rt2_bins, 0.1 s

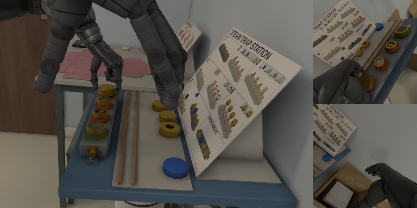R 473 -339 282, 0 0 -100, 100 0 0, 96, tips 15 -12 123, 21 106 124, 4 106 125, -13 107 122, -28 104 102. L 460 204 61, 0 0 -100, -89 46 0, 36, tips 15 -12 125, 15 -82 126, 6 -44 74, -10 -41 64, -22 -40 58. Base. Camera 478 -603 386, 15 90 -41, 99 -12 11

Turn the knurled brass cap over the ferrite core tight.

0 128 128 128 128 128 128 0 128 128 128 128 128 128 128 128 128 128 128 128 128 128 128 129 128 128 128 127 167 158 128 128 128 128 128 128 128 128 128 128 128 128 129 128 129 128 128 128
